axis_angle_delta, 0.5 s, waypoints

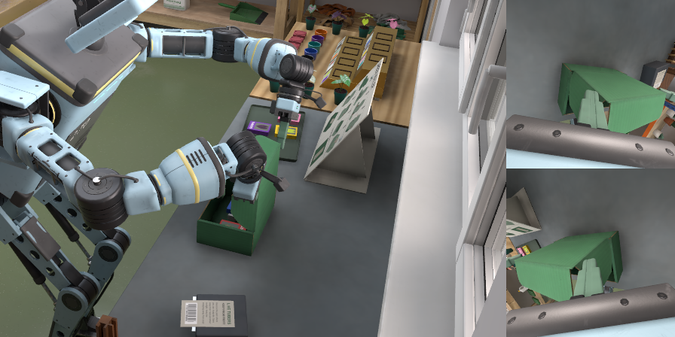R 604 -127 204, 1 50 -87, -1 -87 -50, 0. L 612 125 203, -1 -50 -87, -2 -87 50, 0. Base. Camera 862 -1343 1108, -18 81 -55, 96 26 8

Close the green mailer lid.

right position: 0.0 1.2 0.0; rotation: 0.80 -0.46 -0.39 0.1; gripper: 0.0
left position: 0.0 -1.2 0.0; rotation: -0.79 -0.62 -0.04 0.1; gripper: 0.0
base: 0.0 0.0 0.0
